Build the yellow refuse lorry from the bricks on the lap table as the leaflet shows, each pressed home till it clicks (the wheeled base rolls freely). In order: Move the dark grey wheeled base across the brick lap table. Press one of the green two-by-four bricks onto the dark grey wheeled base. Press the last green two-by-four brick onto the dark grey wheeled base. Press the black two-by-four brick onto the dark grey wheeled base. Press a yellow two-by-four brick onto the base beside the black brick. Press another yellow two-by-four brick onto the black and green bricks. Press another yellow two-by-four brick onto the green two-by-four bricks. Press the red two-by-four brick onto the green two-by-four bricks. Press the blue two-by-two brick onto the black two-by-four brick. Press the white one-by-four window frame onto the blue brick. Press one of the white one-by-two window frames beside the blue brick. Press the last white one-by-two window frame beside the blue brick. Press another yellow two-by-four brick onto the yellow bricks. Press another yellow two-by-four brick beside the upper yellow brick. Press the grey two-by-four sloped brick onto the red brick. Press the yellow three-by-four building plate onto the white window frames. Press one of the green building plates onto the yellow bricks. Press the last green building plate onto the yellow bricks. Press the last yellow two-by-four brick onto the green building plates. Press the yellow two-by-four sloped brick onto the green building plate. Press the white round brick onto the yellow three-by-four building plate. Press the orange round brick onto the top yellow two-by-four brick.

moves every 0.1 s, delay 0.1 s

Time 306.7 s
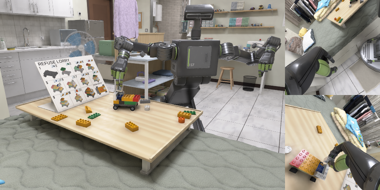C517 R468568523486599499484497401011t515534624i524560625m507560625r490543556l478542551e460520620 L683563566500600500567500574006t515468625i516438625m506457575r490460566l478461560e710550646

R501500498t501510497i499495498m499495498
hold
Rt501509497
Rt501510497
Rt501511497
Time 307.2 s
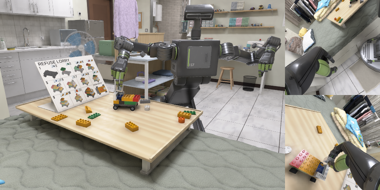C517 R468568522486599499485497401011t515533624i524560625m506560625r490543556l478542551e460520620 L683563566500600500567500574006t515468625i516438625m506457575r490460566l478461560e710550646

R500501498500501501500t501514496i499493498m500494498
R500506497501502502500
R500511497502502503500e497504493
R499514498t501512496
R499513499501500501500t501511496i498494498
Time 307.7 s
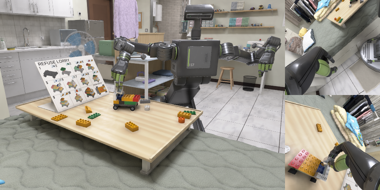C517 R467572522483599501482498402011t515534624i524560625m507560625r490543556l478542551e459520618 L683563566500600500567500574006t515468625i516438625m506457575r490460566l478461560e710550646

R499509500t501509497m499495497
R498505500i499495499m499495498
R498504500t501510497i499494498
R499504499t502513496i499493498m500494498
R499503499
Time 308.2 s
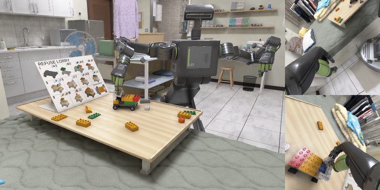C517 R466576522482598502482499402011t515534624i523560625m506560625r490543556l478542551e459520618 L683563566500600500567500574006t515468625i516438625m506457575r490460566l478461560e710550646

R499503499
R499503500500500498500t501512497m500495498
R498503501499500495500t501511497i499494498
R497504502499500493500
R497504502499500492500t501510497i500495498m500496498
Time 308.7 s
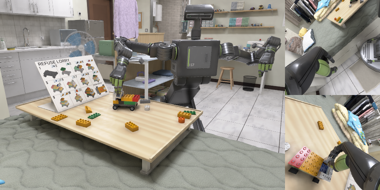C517 R466578522487599501482499402011t515533624i523560625m506560625r490543556l478542551e459520619 L683563566500600500567500574006t515468625i516438625m506457575r490460566l478461560e710550646

R497504502499500492500t500508498
R497503502499500492500i500496499m500497499
R498501501499500495500i499496499
R499500500
Rt501507498
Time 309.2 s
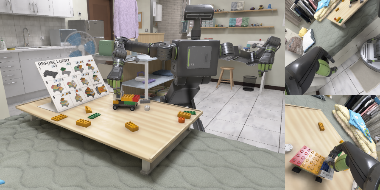C517 R465580524500600499482499402012t515533624i524560625m507560625r490543556l478542551e461520622 L683563566500600500567500574006t515468625i516438625m506457575r490460566l478461560e710550646

Ri499497499
Rt501506498r499500501l500499501
Rm499497499
Rr500499501
Rt501509497i500495498m500496498
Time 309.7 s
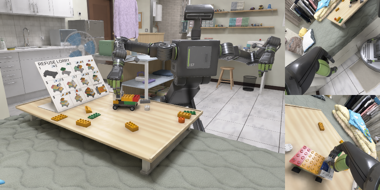C517 R464580524499600499482499402012t515533624i523560625m506560625r490543557l478541552e461520622 L683563566500600500567500574006t515468625i516438625m506457575r490460566l478461560e710550646

Rt501511497m500495498
Rt501512496i499494498m500494497r500501499l501501499
Rt502515496i498493498m499493497
R501500500499500500500
R501501501498500500500t502515495
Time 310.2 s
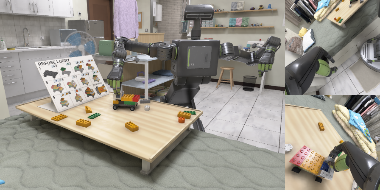C517 R465580524499600499482499402011t515534624i523560625m506560625r490543556l478542551e461520622 L683563566500600500567500574006t515468625i516438625m506457575r490460566l478461560e710550646

R501502501t501513496
R501503500t501511497m500495498
R500503499t500510497i500494498
R500503499t500509497m500496498
R500503499t501508498i500495499m500496499
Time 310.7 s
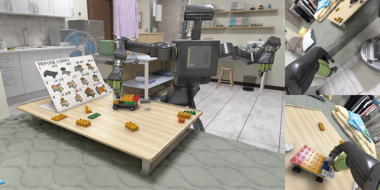C517 R465581524499600497482497402011t515534624i524560625m506560625r490543556l479542551e461520623 L683563566500600500567500574006t515468625i516438625m506457575r490460566l478461560e710550646

R500503499t501508498i499496499m500497499
hold
hold
Rt501507498
Ri500497499
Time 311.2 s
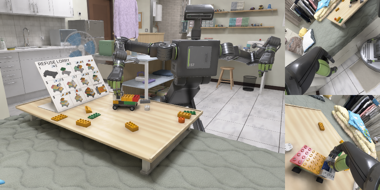C517 R465582524499600497482497402012t515533624i524560625m506560625r490543556l479542551e461520623 L683563566500600500567500574006t515468625i516438625m506457575r490460566l478461560e710550646

Rt500506498r500500501l500499501
Rt500507498
Rt501508498i499496499
Rt501511497i499495498m500496498r500500499
Rt501512497i499494498m500495498l500501499
hold
Rt501509498i499495499m500496499
R500500500t500503499i500498499m500499499l500499501
R500499500500500500500t500499500i500501500m500501500
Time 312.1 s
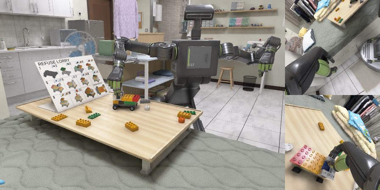C517 R465582524499600497482497402011t515534624i524560625m507560625r490543556l478542551e461520623 L683563566500600500567500574006t515468625i516438625m506457575r490460566l478461560e710550646

Rt500497500i500503500m500503500
R500498499t500496500i500504500m500504500
R500493499
R500487500t500501500i500499500m499500500r500497510l501498508
R501486503501500500500t501509498i499496499m500496499r500497509l501498507
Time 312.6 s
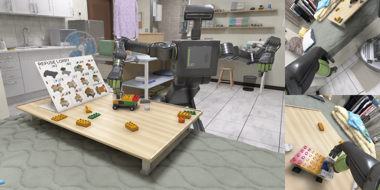C517 R464579524499600497482497402020t515529624i524564625m507564625r490543557l478541552e461520624 L683563566500600500567500574006t515468625i516438625m506457575r490460566l478461560e710550646

R502489505502499500500t500503500i500498500m500497500r500499507l501499506
R502494506502499499500t501509498i499496499m500496499r500500501l501500501
R502498506502500499500t500497501i500501501m500501501r500500501l500500501
R501499504502500500500t500497501m500501501
hold
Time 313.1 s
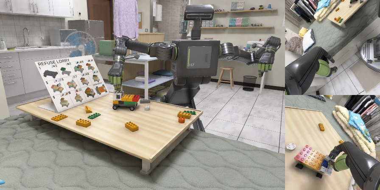C517 R465576528500600500483500402011t515535624i523561625m506561625r490540566l479539559e463519626 L683563566500600500567500574006t515468625i516438625m506457575r490460566l478461560e710550646

hold
hold
hold
R500503499
R499506499
R499507499
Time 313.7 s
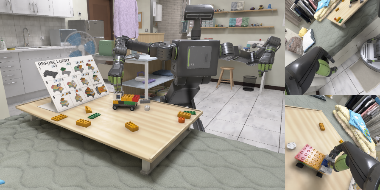C517 R465576528500600500483500401014t515533624i523562626m506562626r490540566l478539560e463519626 L683563566500600500567500574006t515468625i516438625m506457575r490460566l478461560e710550646

R500507499
R500506498
R500506498500500500500e499506501
R500505500e500504502
R500505500
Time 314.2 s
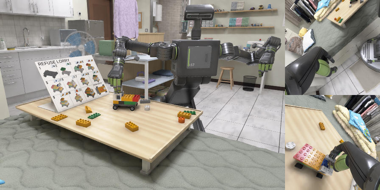C517 R465578527500600499483499401013t515533624i523560625m506561625r490540566l478539560e462520626 L683563566500600500567500574006t515468625i516438625m506457575r490460566l478461560e710550646

Ri501502500
hold
Ri501503501
Rm500502501
Ri501504501
